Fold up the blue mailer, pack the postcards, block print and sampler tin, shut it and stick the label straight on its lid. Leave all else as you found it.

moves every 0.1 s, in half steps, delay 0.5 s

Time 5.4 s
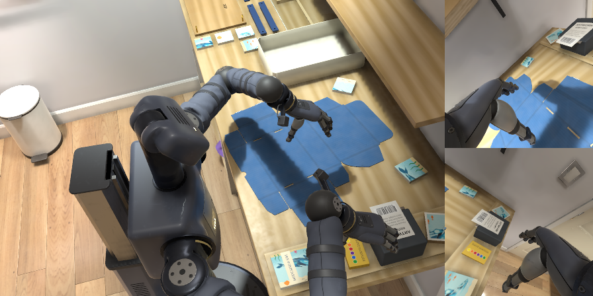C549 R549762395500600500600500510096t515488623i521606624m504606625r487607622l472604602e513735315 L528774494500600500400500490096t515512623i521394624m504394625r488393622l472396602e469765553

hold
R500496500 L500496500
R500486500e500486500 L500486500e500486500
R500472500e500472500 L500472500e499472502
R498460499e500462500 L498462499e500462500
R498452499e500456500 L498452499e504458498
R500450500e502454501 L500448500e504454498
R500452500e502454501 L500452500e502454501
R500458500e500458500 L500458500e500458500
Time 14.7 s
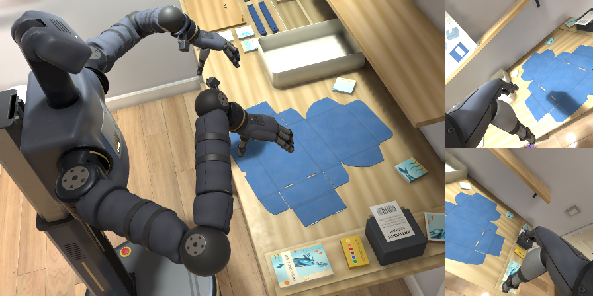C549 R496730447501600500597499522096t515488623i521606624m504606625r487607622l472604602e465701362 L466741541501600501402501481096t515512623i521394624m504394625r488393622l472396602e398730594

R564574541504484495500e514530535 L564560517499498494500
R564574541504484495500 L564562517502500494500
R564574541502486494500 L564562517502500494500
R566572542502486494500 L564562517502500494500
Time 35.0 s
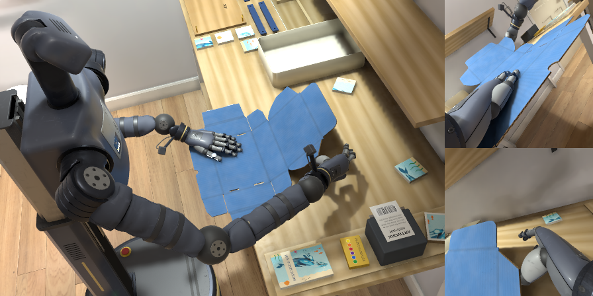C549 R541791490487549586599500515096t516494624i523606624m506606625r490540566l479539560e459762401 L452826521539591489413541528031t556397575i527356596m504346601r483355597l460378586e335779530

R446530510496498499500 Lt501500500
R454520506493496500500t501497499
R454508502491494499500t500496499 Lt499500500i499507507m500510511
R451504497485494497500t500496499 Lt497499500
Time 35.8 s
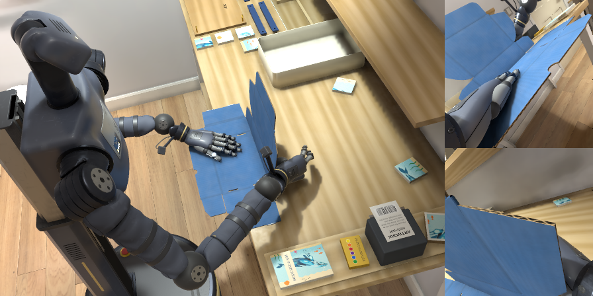C549 R511797496483552584598500519094t517496624i523606624m506606625r490540566l479539560e444774390 L452826521539591489413541528030t557396574i527356596m505346601r483355597l460377585e335779530

R510498503503500502500 Lt498499500
R533490506515500503500 Lt499499500
R550486509521502505500t498496499 Li499506506r499507508
R556492508519504504500 Li499506507
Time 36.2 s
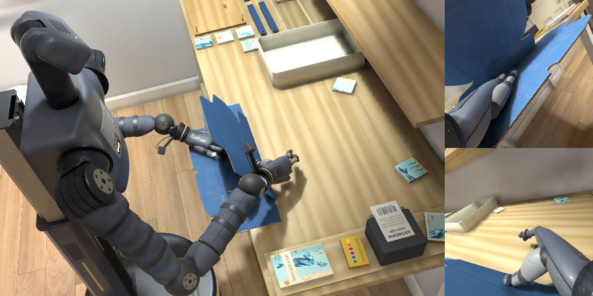C549 R500799494483563576598500522093t517498624i523606624m506606625r490540566l479539560e437777388 L452826521540591489413541528029t555396575i527357597m505346602r483356598l460377585e335779530

R556498508516504502500 Lt501500500i499505506
R551496505512504501500e531480508 Li499506507m499511510r500509508
R546488498508506503500 Lt501500500i499510509r500509509
R539484494504504501500 Lt501500500i499506506r500508508
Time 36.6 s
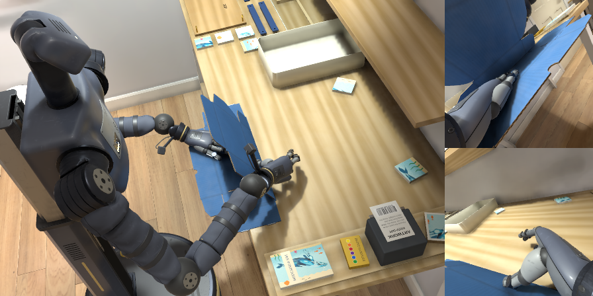C549 R503798495483559579598500522096t517494624i523606624m506606625r490540566l479539560e438777388 L452826521540591489413541528029t555396575i527356597m505346602r482356598l460377585e335779530

R533482495503502500500 Lt499500500i499508508r500507507
R522488496502502501500t500498500 Li499505505m500511510r500506506
Rt500496500
Rt500496500 Lm500511511
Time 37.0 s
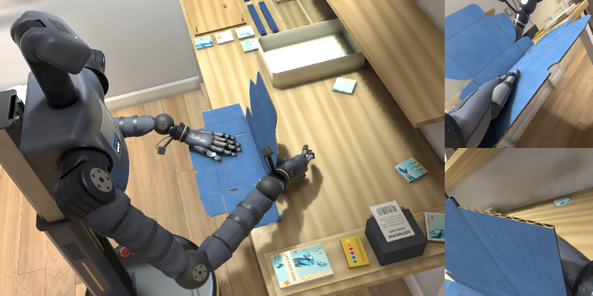C549 R514796496484550585598500519096t515493623i523606624m506606625r490540566l479539560e445773390 L452826521540591489413541528029t556396574i527357597m504347602r482356598l460377585e335779530

Rt500497500 Lm500510511
hold
hold
Lr500506506
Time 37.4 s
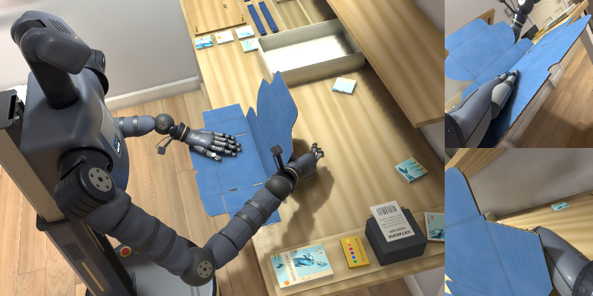C549 R520793495485548587599500517096t515492623i523606624m506606625r490540566l479539560e448770391 L452826521540591489413541528029t555396574i527357597m504347602r482356598l460377585e335779530

R503502502
Lm500511510
R502502504
Lm500511511
R502502501
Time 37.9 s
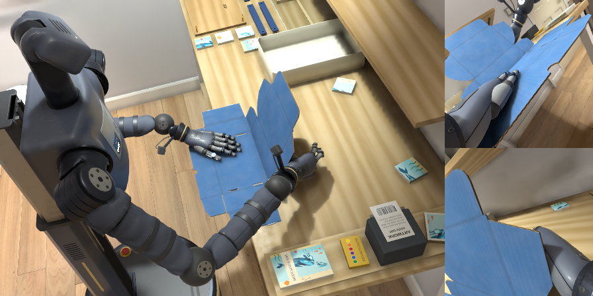C549 R520793495485548587599500517096t515488623i523606624m506606625r490540566l479539560e448770391 L452826521540591489413541528030t555396574i527356597m504346602r482355598l460377585e335779530

R504502495t500506501i500491501m500494500
R509500477t500512501i500485501m500488500 Lm500512511
R517498453t500514501i501487500m500488500 Li500506506
R522498425i501489500m500488500
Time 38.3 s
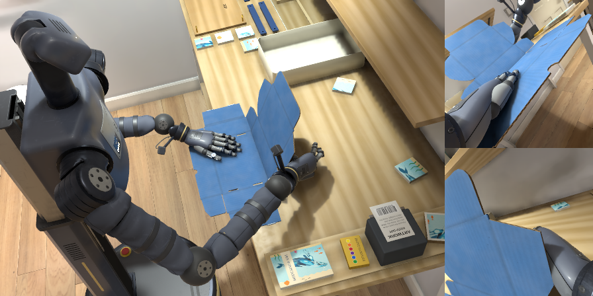C549 R520793495485548587599500517096t515488623i523606624m506606625r490540566l479539560e448770391 L452826521540591489413541528030t555396574i527356596m504346601r482355597l460377585e335779530

R529498405i500495500m500489500 Lm499512512
R530498396501500498500t500504498i500495500m500495500 Li499506507
R526498405498494496500t500502500i500498500m500496500 Li499507507
R516500433491484489500t500504500
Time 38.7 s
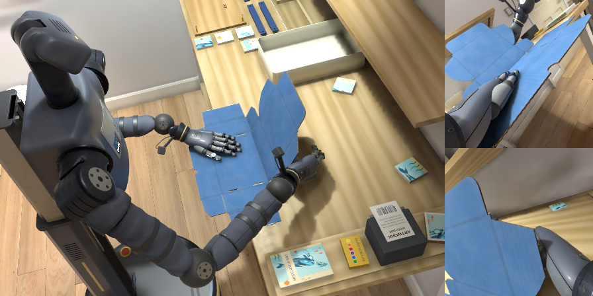C549 R521793492485548587599500517084t514496624i523593625m506597625r490540566l479539560e449770390 L452826521540591489413541528030t555396574i527356596m504346601r482355597l460377585e335779530

R507502463486476482500t500506500i500497500m500497500
R500502483485472479500t500499500i500499500m500499500 Lm500512512
R496502492485472479500t500501500
R495502496482472480500i500501500 Li499507507
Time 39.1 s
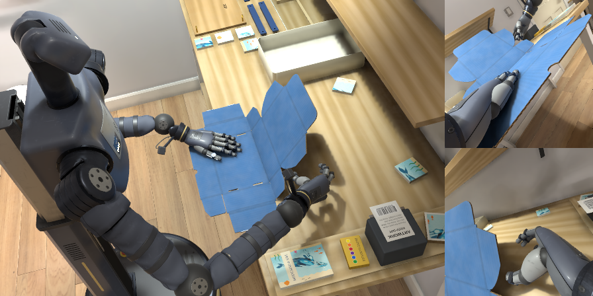C549 R527792471486548587599499517065t515506624i524585625m506586625r490540566l479539560e448766378 L452826521540591489413541527030t555396574i527356597m504346601r482355598l460377585e335779530

R494502498482472480500i500501500
R494502498485472479500 Li499507508
R494504498485472479500
R494504498482472480500
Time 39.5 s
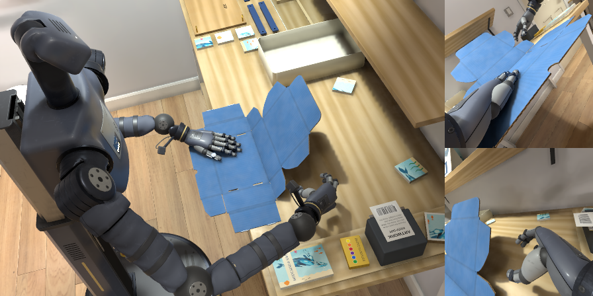C549 R528793462478558578593489535060t515508625i524583625m506584625r490540566l479539560e448764375 L452826521540591489413541527029t555396574i527357597m504346602r482355598l460377585e335779530

R494502498482472480500 Li499507507
R494502495484472481500
R494502495485472479500 Lr500505505
R492504497485472479500
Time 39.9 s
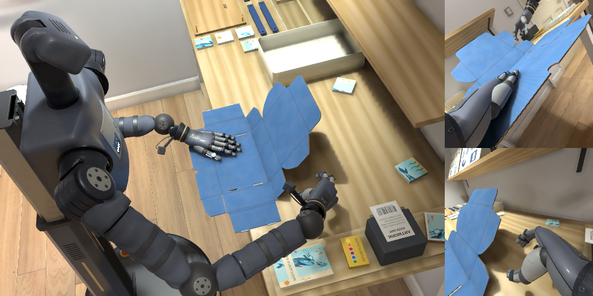C549 R526793461473571565581480555060t515509625i524584625m506584625r490540566l479539560e451762377 L452826521540591489413541527030t555396574i527357597m504346602r482355598l460377585e335779530

R494502498484472481500
R494502498484472481500
R491502499485472479500e514482501
R490504497484472478500
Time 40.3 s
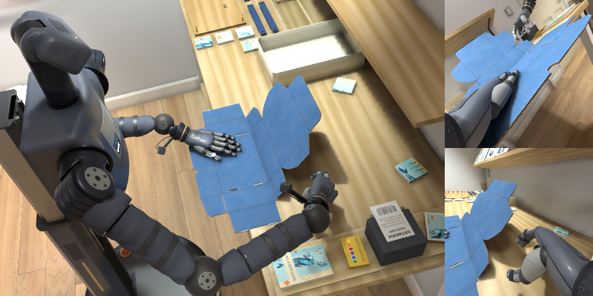C549 R524794459472582550564477574060t515509625i524584625m506584625r490540566l479539560e455759378 L452826521540591489413541527029t555396574i527357597m504347602r482355598l460377585e335779530

R491506499485474479500
R486514502487476481500
R480524510488480479500
R469540519492484477500
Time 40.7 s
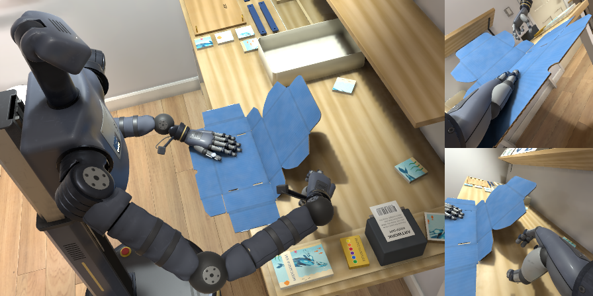C549 R522795458477591534543478588060t515509625i524584625m506584625r490540566l479539560e458756379 L452826521540591488413541527029t555396574i527357597m504346602r482355598l460377585e335779530

R460550525495486477500
R463544520496490482500
R470528511497494488500 Lm500513512
R470514501500496490500
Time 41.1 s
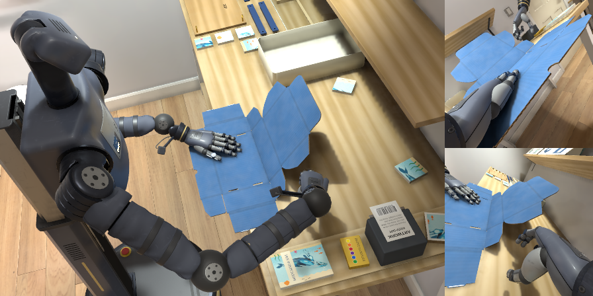C549 R519797457487597520522483596060t515509625i524584625m506584625r490540566l479539560e459754379 L452826521540591488413541527029t555396574i527357597m504346602r482355598l460377585e335779530

R464504492501494491500 Lr500504505
R456498486502488487500
R453492486503486482500 Li499506507
R455490495503488482500
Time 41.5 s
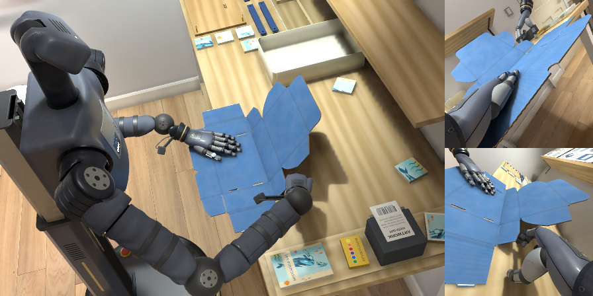C549 R512806461501599516510484598060t515509625i524584625m506584625r490540566l479539560e455758377 L452826521540591488413541527029t555396574i527357597m504346602r482355598l460377585e335779530

R457490506503490482500 Lm499512512r500504504
R453490518501490481500 Lr500503504
R451492531500492480500
R457492543500494480500 Lr500505505
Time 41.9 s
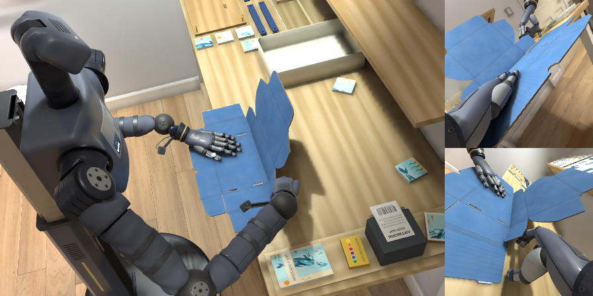C549 R504806459509598517502483598060t515509625i523584625m506584625r490540566l479539560e450759371 L452826521540591488413541527029t555396574i527357597m505347602r482355598l460377585e335779530

R467496553499496484500 Lr500508508
R477500560498498489500m501501500 Li500507507m500513513r500507506
R488504565497498490500 Lr500504503
R502508566497500493500 Li500506506
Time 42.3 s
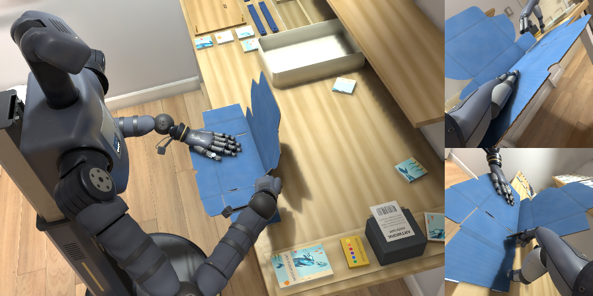C549 R494804461522596520492482598060t515509625i523584625m506584625r490540566l479539560e444760364 L452826521540591488413541527030t555396574i527356597m504346601r482355597l460377585e335779530

R516512560496502495500 Lr500504504
R524514549 Li499506506m499513512r500503504
R519512531497500498500
R501500498500500500500m500502500 Lr500504505
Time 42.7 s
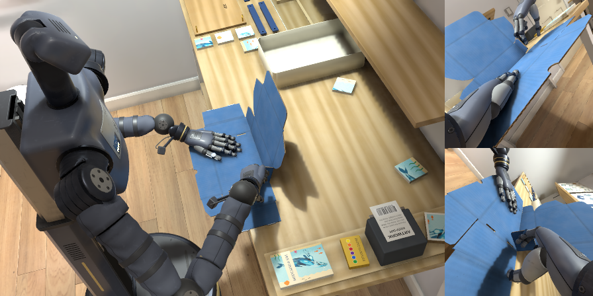C549 R487803472532593520488483598060t515509625i524584625m506584625r490540566l479539560e442764367 L452826521540591489413541527029t555396574i527357597m504347602r482356598l460377585e335779530

R485492469
R482490453503498502500
R490490446504498505500
R500494438503500507500
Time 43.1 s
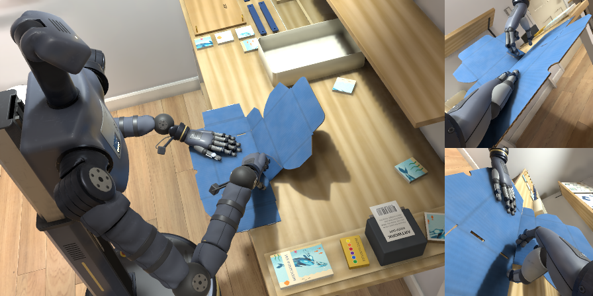C549 R490805484535592517488486598060t515509625i524584625m507584625r490540566l479539560e446768379 L452826521540591488413541527030t555396574i527356596m505346602r482355597l460377585e335779530

R511498437503500507500m500499500
R517500446503500507500 Li499507507m499514513
R518502461501500508500
R511502481
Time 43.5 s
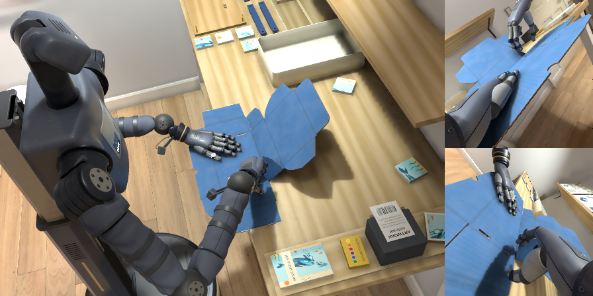C549 R488803476534592519487485598060t515509625i524584625m507585625r490540566l479539560e444767374 L452826521540591489413541527030t555396574i527356596m504346601r482355597l460377585e335779530

hold
hold
hold
Lr500504504
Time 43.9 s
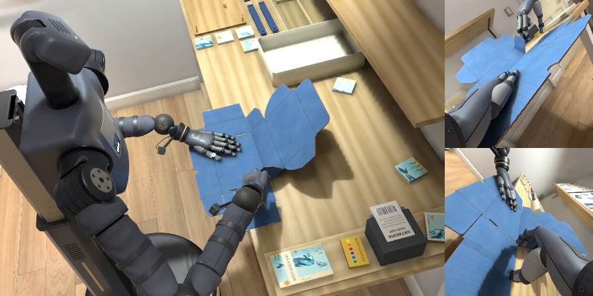C549 R489803464530593521488482598060t515509625i524584625m507585625r490540566l479539560e442761363 L452826521540591489413541527029t555396574i527357597m504347602r482355598l460377585e335779530

R500498503t500495500i500506500m500505500 Li500507507
R493484503498500503500t500488500i500513500m500512500
R485466504495498504500 Lm500513512
R478450506494496505500
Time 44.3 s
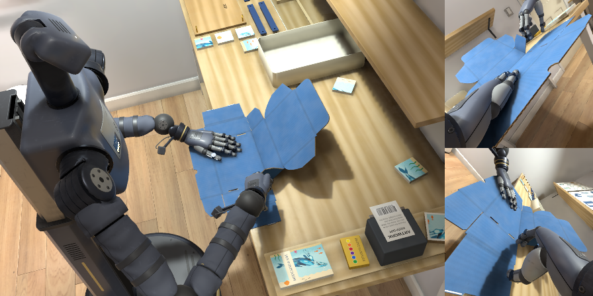C549 R490803462528594521488482598060t515509625i524584625m507584625r490540566l479539560e442760361 L452826521540591489413541527029t555396574i527357597m504347602r482355598l460377585e335779530

R476446510493496507500
R479452519491496506500 Li499507508r500503504
R484464533491496506500
R488478548493498507500 Li499507507
R492488563493498507500 Lm499513513r500503503
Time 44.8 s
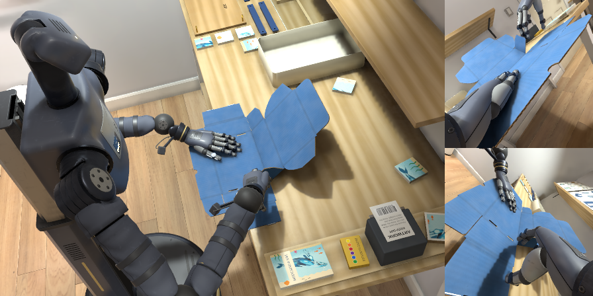C549 R488799463527594520488483598081t515499625i524595626m507594625r490540566l479539560e443759361 L452826521540591489413541527029t555396574i527357597m504347602r482356598l460377585e335779530

R493492581490498507500 Lr500504504
R492494593488498506500 Lr500503503
R491496587491498506500
R495504573492498504500
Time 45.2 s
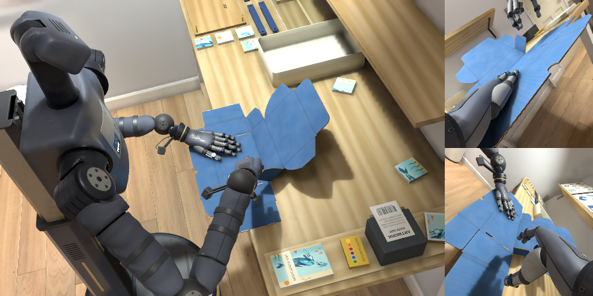C549 R483788466522596515486488598084t515497624i524597625m507596625r490540566l479539560e448756364 L452826521540591489413541527029t555396574i527356597m504347602r482355598l460377585e335779530

R498520555495498504500 Li499507508
R498540538495498504500
R500556520 Lr500504504
R501566508
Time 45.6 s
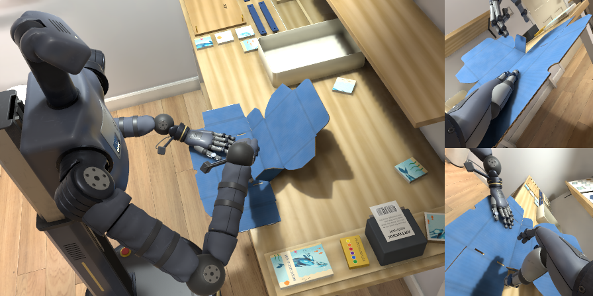C549 R481786482517598508485495599084t515497624i524597625m507596625r490540566l479539560e457758382 L452826521540591489413541527030t555396574i527357597m504346602r482355597l460377585e335779530

R500570503 Li499507507m499514513
R502566501
R502552501
R502538501
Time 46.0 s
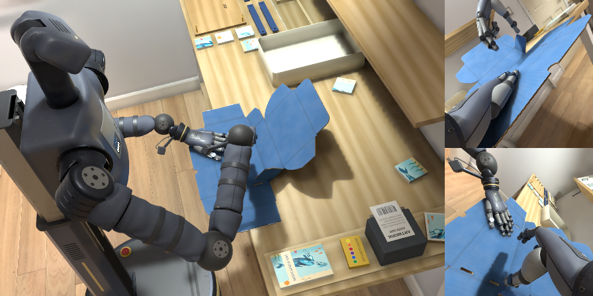C549 R479790495514599503483500599084t515497624i524597625m507596625r490540566l479539560e460759395 L452826521540591489413541527030t555396574i527356597m504346602r482355597l460377585e335779530

R502530501
R502524501
R501526498
hold
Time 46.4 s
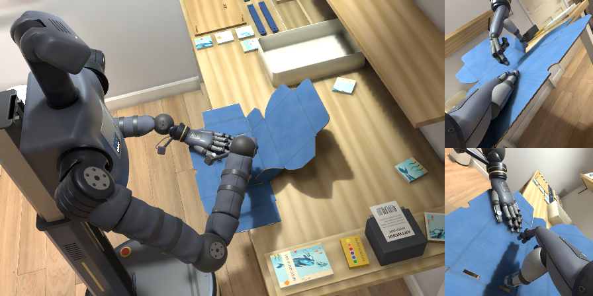C549 R479805495514599503483500599084t515497624i524597625m507596625r490540566l479539560e456764396 L452826521540591489413541527029t555396574i527357597m504347602r482355597l460377585e335779530

Rt501501500 Lm500514513
Ri500503500
L493522503i500506507
L493508503r501503504
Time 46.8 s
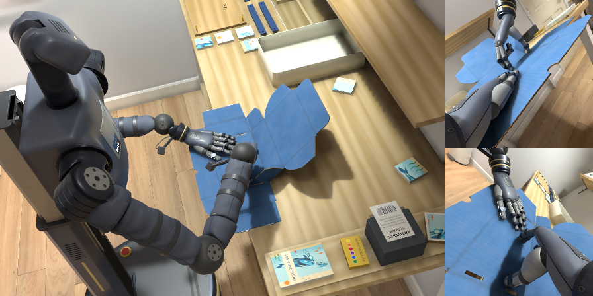C549 R479809496514599504483498599084t514496624i524595626m507596625r490540566l479539560e454766396 L452826521540591489413541527029t555396574i526357597m504347602r482356598l460377585e335779530

Ri501503499 L493494503502502511500
Rt502502501i501504499 L496480502501502508500i501507507m501512511
L490474503499502504500i501503503r500499499
Rt502503501i500505499 L473478500499506502500i500499498m502509507r500497497
L454486496498510499500i500496495m501499499r500497497
L437496489496514495500i500494494m500492493r500499498e443448548
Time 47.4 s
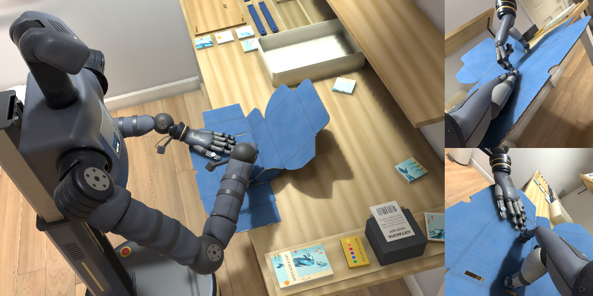C549 R479809496514599505483498599085t514496624i523595626m507596625r490540566l479539560e454766396 L451825521538592489413540528028t555396574i526358599m503349604r482357599l460377585e335779529

L425504478495516494500t501500500m499490492r500498497
Rt502504501i501503500 L415508468496516492500i500498498m499491491r500498497
L406510462497516493500m500494494r499498497e451418571
L405514464496516495500e452434522
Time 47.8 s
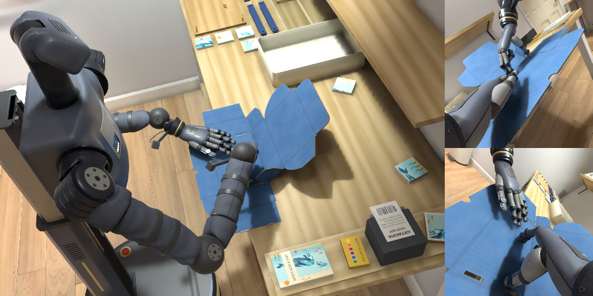C549 R479809496514599504483498599086t515496624i524597625m507596625r490540566l479539560e455766396 L446820521537592487413539531020t555396574i527362603m505361615r483356599l460377585e332777530

L412514464496516495500i500501500
Rt502504500i500502500 L433512469496514495500
L453516476496510495500i500501500r500497497
Rt502504500 L474530481496508495500i500496495
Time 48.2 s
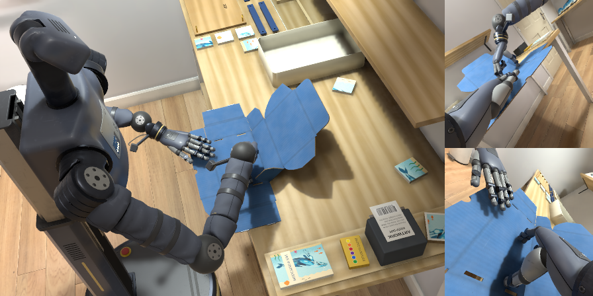C549 R479809496514599504483499599086t515496624i524598625m507596625r490540566l479539560e455766396 L429820515541589480420545540028t556396574i527357598m504349605r483356599l460377585e319763543

L490540483496506495500r500497496
L502550484495506494500r500498497
Rt502505501i500501500 L511556485495504494500r500500499
L521548485496502495500r500501501
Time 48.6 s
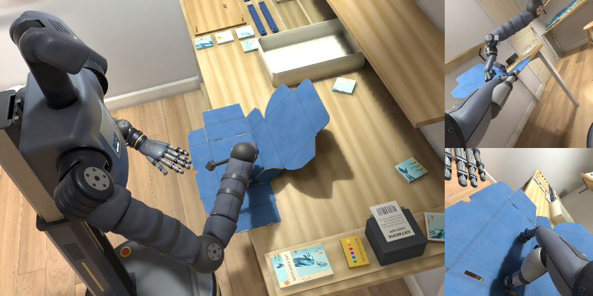C549 R479809496514599504483499599086t515496624i524598625m507596625r490540566l479539560e455766396 L411823507542587474427549547027t556396574i526361602m505347602r482357601l460377585e309753539

Ri501500500 L528534488497502498500
L537516492499502502500e527526517
Rt502505502 L546500498
Ri500499500 L553490499502500504500
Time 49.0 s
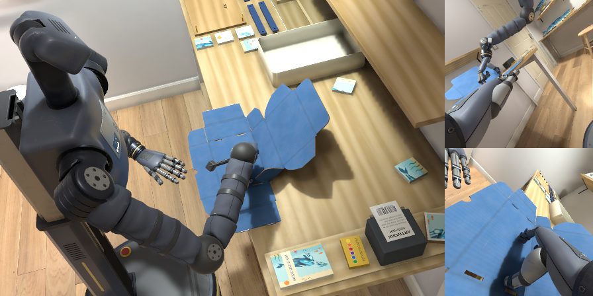C549 R479809496514599504483498599086t515496624i524598626m507596625r490540566l479539560e455766396 L409832503545584469431555548028t556396574i526360601m505347602r482354596l460377585e309757529

Rt502506501 L551486497
Rt502506501 L534482500
L516476502502500501500
Rt502507501 L506464502504500505500
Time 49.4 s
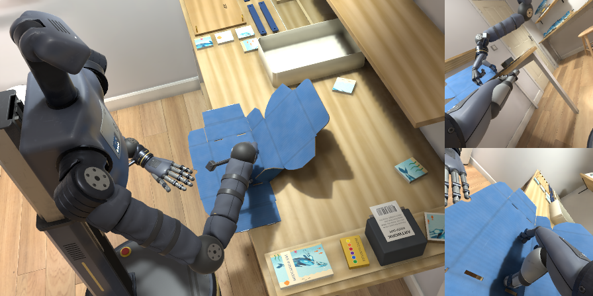C549 R479809496514599504483498599086t515496624i524598625m507596625r490540566l479539560e455766396 L415837500546583467433556548028t556396574i526360601m505347602r482355597l460377585e316765527

Ri500499500 L502454504504500508500
L502452504504500508500e500472569
L505454504504502505500r500498497e505474565
L514452505505502504500l500499499e509484546
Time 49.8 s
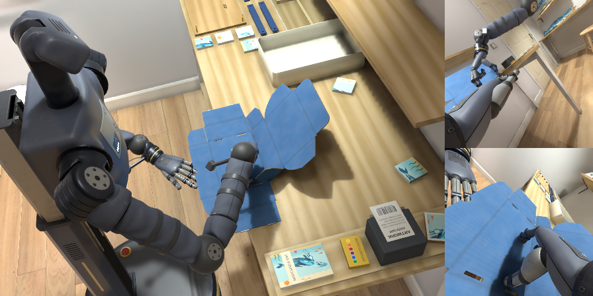C549 R479809496514599504483499599086t515496624i524598625m507596625r490540566l479539560e455766396 L424834500544584468432555549028t556396574i526360601m505347602r482355598l460377585e320768533

Rt502508501i500498500 L527454507505500504500r500496495l500499498e506500509
L540460509504500505500l499496495e508520479
L548468512505500506500e516534467
Ri501497501 L553482516507498507500r498494494l498495494
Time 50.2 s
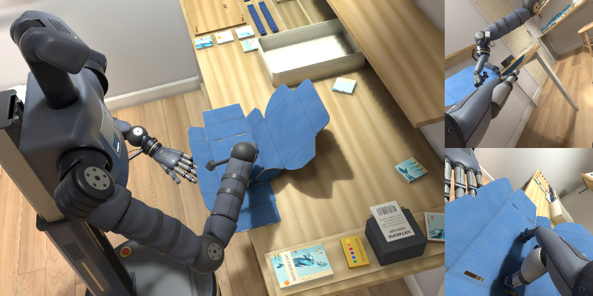C549 R479809496514599504483499599086t515496624i524598625m507596625r490540566l479539560e455766396 L423825500539587471429549550028t556396574i526360601m505347602r482358601l460379588e319763544

Ri502497501 L553494516507498507500r498495494l498496495
L548506515504498508500r497495494l498497496
Ri502496501 L538514512504498508500r495495494
Ri502495501 L521514508r495496495l500501501
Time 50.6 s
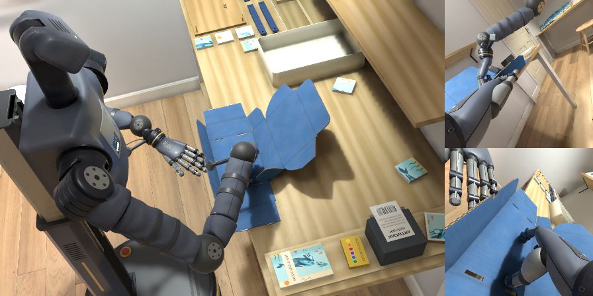C549 R479809496514599503484499599086t515496624i522598624m507596625r490540566l479539560e455766397 L428817502535590474427543553028t556396574i526360601m505347602r484359601l461380589e321763548

Ri502495502 L509508504r494497497l500501501
Rt502508502 Lr494498498
Ri502494502 Lr494500499l500501501
Lr495502502l500501502
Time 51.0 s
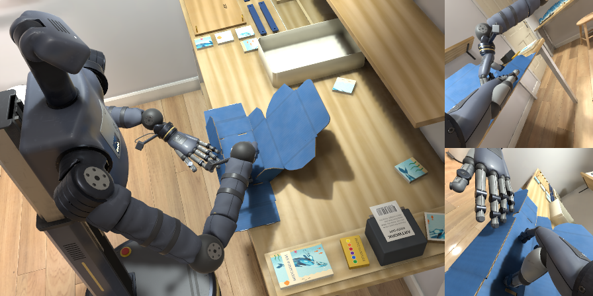C549 R479809496515599503484499599086t515497624i523599625m507597625r490540566l479539560e455766397 L438816505531593479425537554028t556396574i526360601m505347602r486354596l459375583e328771543

Ri503494501 L500506500r495502503l500500501
Rt501508501i501497501m500497500 L487500498497500500500r495503503l500501501
Rt500515501i500493501m500493500r500500497l500500497 L472496495494500498500
Rt501523501i500489501m500489500l501500497 L461500492494498495500r496503502
